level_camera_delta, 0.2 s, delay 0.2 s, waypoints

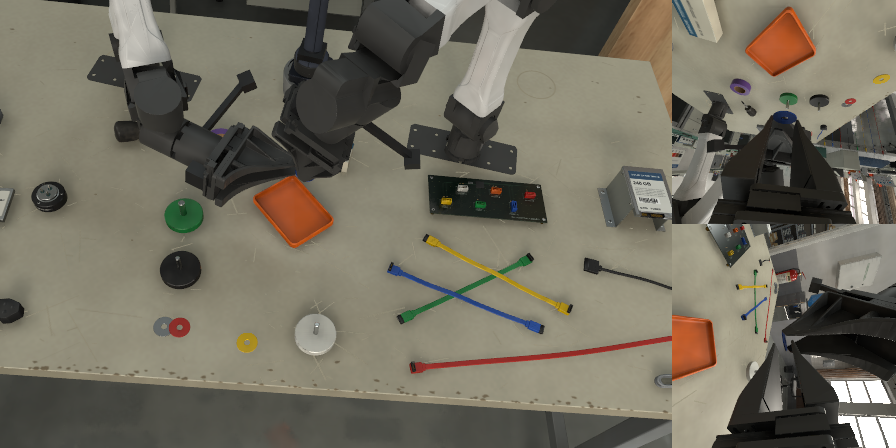R -4 665 525, 91 15 -38, 14 -99 -6, 20. L 21 656 514, -57 81 13, -19 2 -98, 29. Camera 819, 8 84 54, 100 -9 0

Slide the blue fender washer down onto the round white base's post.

R503501500500500500498 L500500500500500499498
